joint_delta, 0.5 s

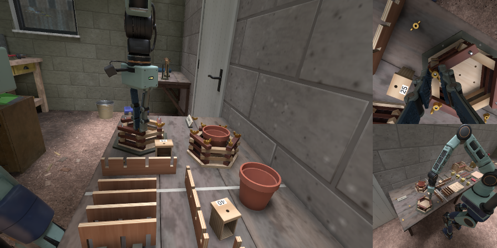R joints -12 52 40 117 -61 35 -129, 329 301 99, 0 0 -100, -70 72 0, 17. Torso joints 364. Base. Camera 378 -252 334, 16 91 -38, 99 -14 8

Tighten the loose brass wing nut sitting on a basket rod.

R501501502500498501488489 B500500500
